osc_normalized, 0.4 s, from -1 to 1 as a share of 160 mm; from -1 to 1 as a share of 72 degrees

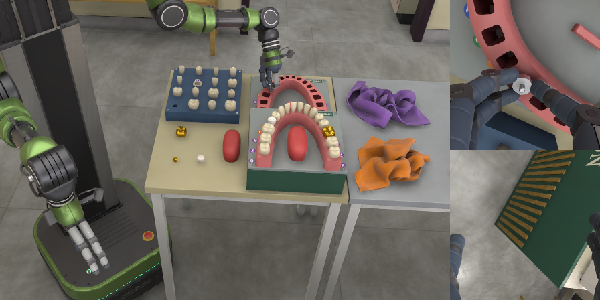R 617 -221 212, 53 0 -85, 85 0 53, 126, tips 0 -75 146, 12 74 147, -12 74 147. L 273 631 58, -1 1 -100, 96 -28 -1, 10, tips 0 13 145, 12 -15 146, -12 -12 146. Base. Camera 1276 -369 1153, -55 44 -71, 62 79 1

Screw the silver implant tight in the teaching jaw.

[0.000, 0.000, 0.000, 0.000, 0.000, 0.000, -1.00, 0.000, 0.000, 0.000, 0.000, 0.000, 0.000, 0.000, 0.000, 0.000, -0.006, -0.004, -0.001, -0.003, -0.001, -0.638, 1.00, 0.000, 0.000, 0.000, 0.000, 0.000, 0.000, 0.000, 0.000, 0.000, 0.000, 0.000, 0.000]
